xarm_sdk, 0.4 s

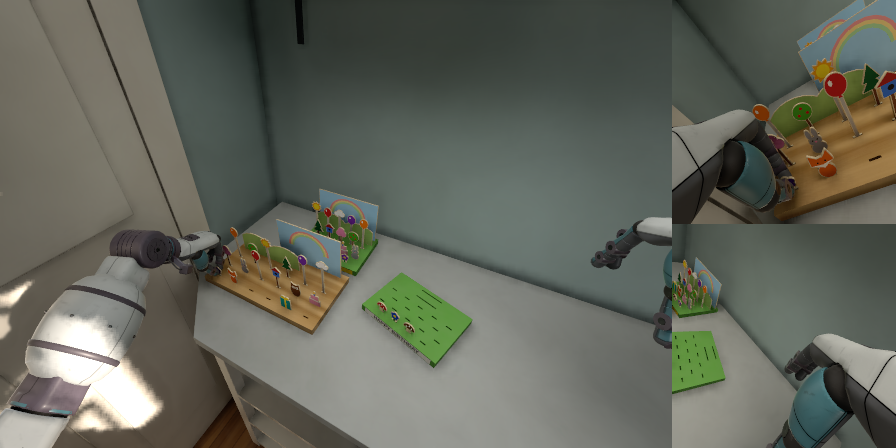R 546 -391 323, 0 0 -100, 100 0 0, 119, tips 21 -14 152, 30 130 154, 6 130 155. L 764 431 49, 17 -4 -98, -96 20 -18, 0, tips 21 -49 153, 25 -68 155, 9 -54 90. Base. Head 7 37. Camera 187 11 684, 79 10 -61, 13 -99 0
right.set_servo_cartesian([546.0, -391.0, 322.9, -180.0, 0.0, 90.0])
right.set_gripper_position(850)
right.move_thumb(21.3, -13.5, 151.9)
right.move_index(30.0, 129.6, 153.6)
right.move_middle(5.7, 130.2, 154.5)
left.set_servo_cartesian([763.6, 430.6, 49.2, -169.8, 0.0, -101.8])
left.set_gripper_position(0)
left.move_thumb(21.4, -49.4, 153.1)
left.move_index(24.9, -67.9, 154.7)
left.move_middle(8.9, -54.3, 90.5)
base.move(0.0, 0.0, 0.0)
head.move(7.3, 37.4)

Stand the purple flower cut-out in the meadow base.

right.set_servo_cartesian([546.0, -391.0, 323.0, -180.0, 0.0, 90.0])
left.set_servo_cartesian([763.6, 430.6, 50.3, -169.8, 0.0, -101.8])
left.move_thumb(22.3, -61.3, 149.3)
left.move_index(26.5, -56.7, 150.9)
left.move_middle(8.9, -54.2, 84.1)
base.move(0.1, 0.0, 0.0)
